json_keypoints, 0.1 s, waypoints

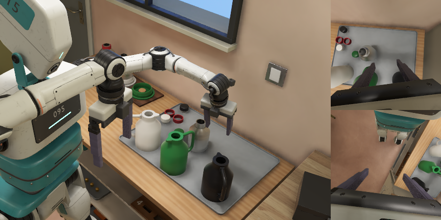R 371 -33 435, 0 0 -100, 0 100 0, 128. L 513 487 214, 1 31 -95, 100 -4 0, 80. Base. Camera 826 -650 1107, -36 73 -58, 88 47 5
{"right": {"points": [370.9, -33.5, 555.1, 371.0, -107.5, 435.1, 371.1, 40.5, 435.1]}, "left": {"points": [511.9, 450.2, 328.5, 562.7, 485.4, 214.2, 462.9, 489.2, 214.6]}, "base": [0.0, 0.0, 0.000]}

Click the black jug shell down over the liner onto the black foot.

{"right": {"points": [370.6, -32.7, 554.5, 370.6, -106.6, 434.5, 370.7, 41.4, 434.6]}, "left": {"points": [553.3, 380.0, 340.6, 600.2, 422.2, 226.9, 500.5, 415.1, 227.1]}, "base": [0.4, 0.1, 0.001]}
